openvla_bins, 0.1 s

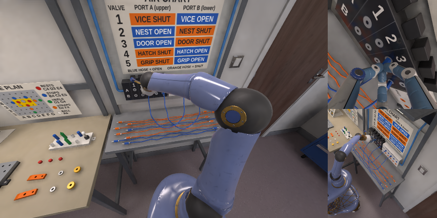R -94 -120 688, -14 -3 99, 78 -62 9, 1, tips 0 -6 148, 7 6 147, -10 5 147. Base. Head -10 41. Camera 617, 0 -76 -66

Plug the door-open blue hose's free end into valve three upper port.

129 131 125 128 128 128 0 128 128 128 128 128 128 128 128 128 128 128 128 128 128
